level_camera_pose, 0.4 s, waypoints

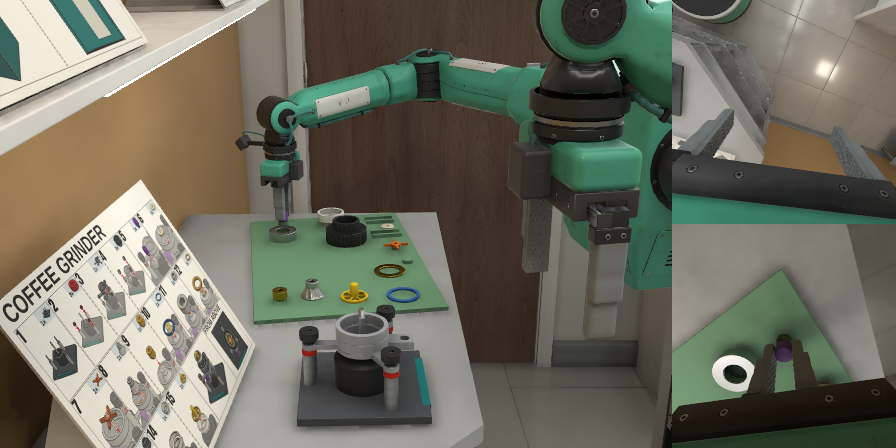R -126 537 1574, 0 100 1, 31 -1 95, 18. L 171 256 557, 0 100 0, 13 0 -99, 110. Camera 1457, -1 34 94, 100 3 0
R468634643500600501531499595018 L543564389500600500513500401110

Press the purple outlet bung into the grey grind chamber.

R472619633499600501525499597009
